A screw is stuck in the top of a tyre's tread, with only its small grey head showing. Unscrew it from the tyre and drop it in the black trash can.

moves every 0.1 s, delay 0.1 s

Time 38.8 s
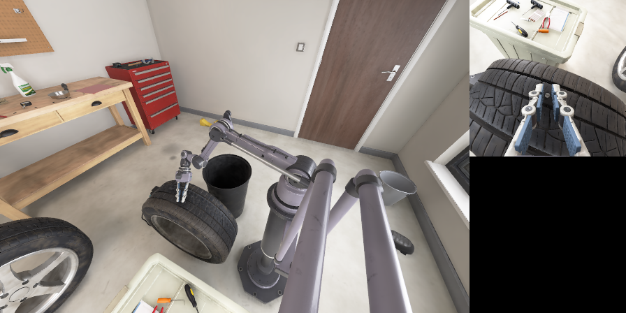C539 R426677377487572432401491508014

R500500500499515500500
R500500500499513500500
R501500500499510501500
R501501500499508501500
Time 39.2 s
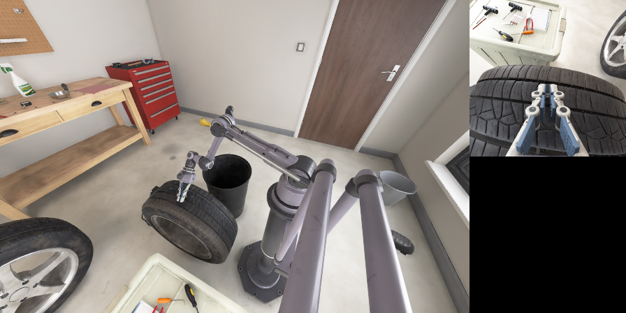C539 R426677377474572435404491527006

hold
hold
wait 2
R500501500
R500502500
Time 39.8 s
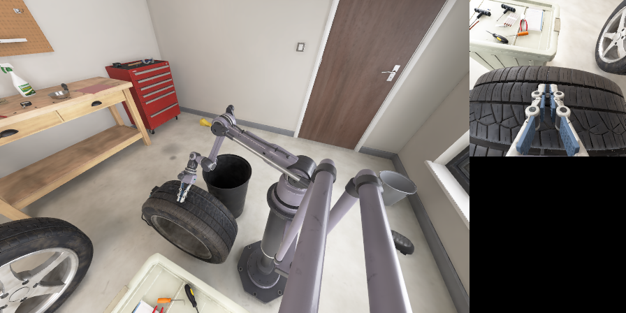C539 R426677377469571436407490534006

R500502500
R500502500
R500503500
R500505500
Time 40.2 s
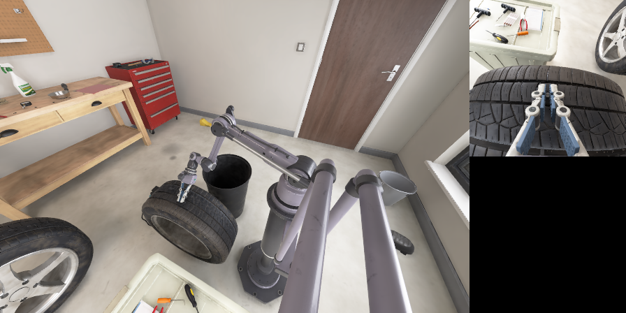C539 R426678377469571436406490534006

R499506500500500500497
R499508500
R499509500501501499500
R499510500
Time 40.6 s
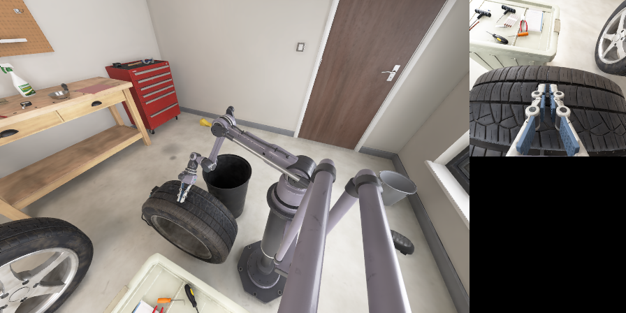C539 R426678377469570435407490534006

hold
hold
hold
R499510500
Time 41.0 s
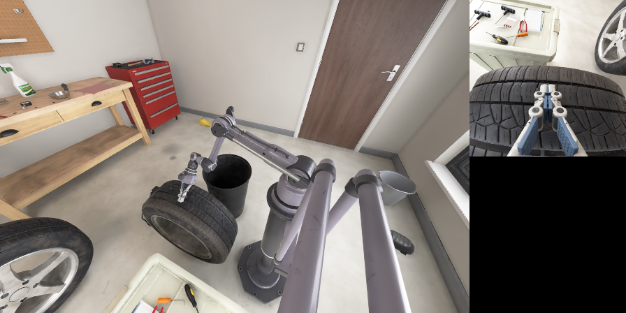C539 R426678377469570435407490535000

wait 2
R499509500503493499500
R499509500503487499500
R498510500503485499500
R498510500504485499500
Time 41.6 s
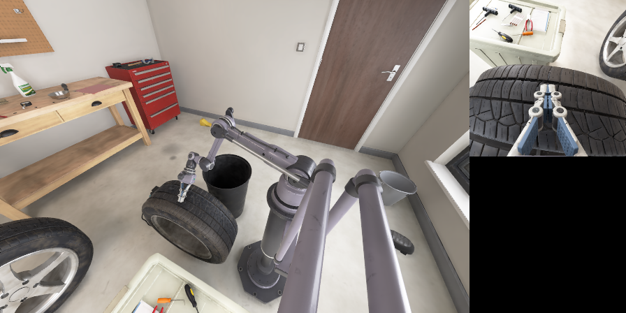C539 R426678377475570433404490525000

R498510500504485499500
R499509500504486499500
R499509500503492500500
R499509500503497500500
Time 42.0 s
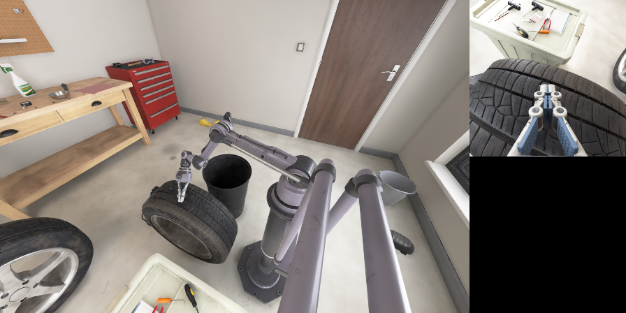C539 R426678377492572431400491503000

hold
R499510500502500500500
hold
hold
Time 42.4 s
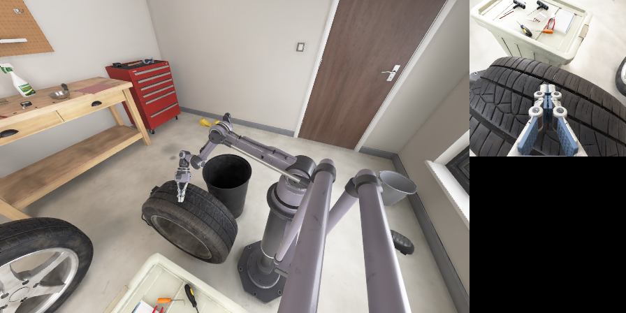C539 R426678377494572431400491500000

R499506500
R500502500502501500508
R500499500501506500500
R500497500500512500500
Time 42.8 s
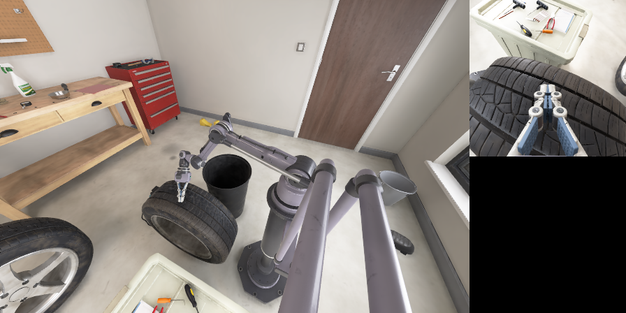C539 R426678377493572431400491501000

R501498499499515501500
R501498499499517501500
R501499499499518501500
R500500499498518501500
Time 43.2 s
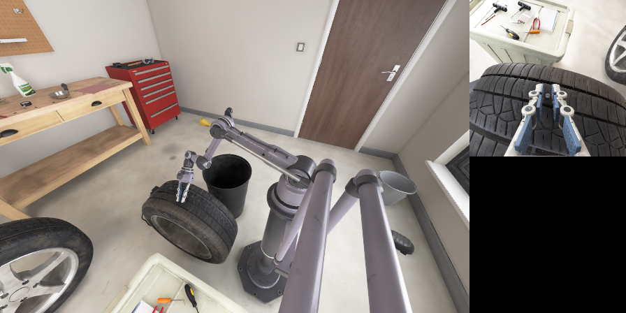C539 R426677376478572434403490522014

R500500500498517501500
R500500500499516501500
R500501500499514500500
R500501500499512500500
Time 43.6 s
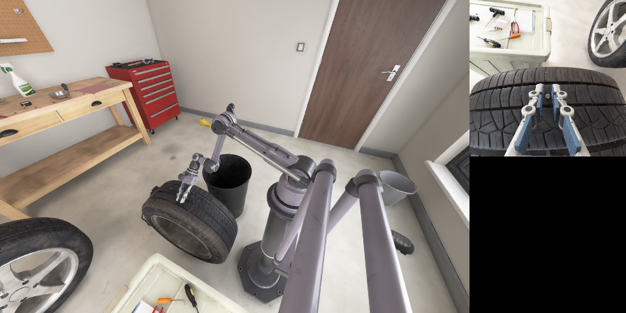C539 R426677376460570440412490547014

R501500500499507500500
hold
hold
hold
